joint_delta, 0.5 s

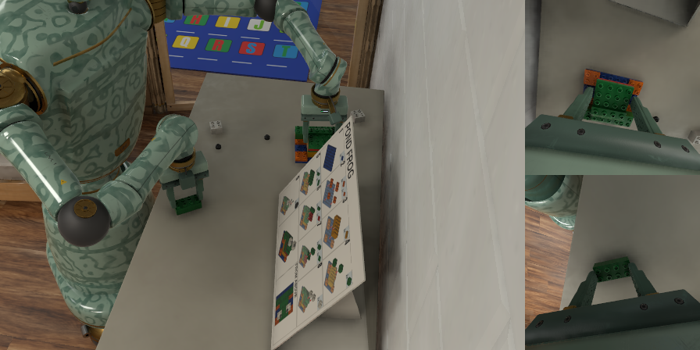R joints 88 25 -92 120 -143 109 98, 395 -58 772, 0 0 -100, 61 79 0, 57. L joints 98 40 -90 81 117 -103 10, 603 257 810, 0 0 -100, -89 -46 0, 68. Torso joints 201. Base. Camera 999 -776 1790, -34 61 -71, 88 48 0

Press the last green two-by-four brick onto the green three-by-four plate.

R518499513500518513492490 L518508498524519483524499 B500500500
